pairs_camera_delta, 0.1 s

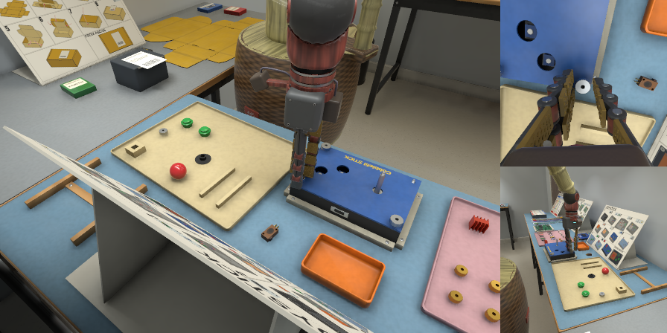R 91 11 575, 2 74 67, -38 62 -69, 25. Camera 457, -1 -75 -66

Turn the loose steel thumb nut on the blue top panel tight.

position x=+1 y=+0 z=+0 rotation rx=-0.4 ry=-23.9 rz=-21.3
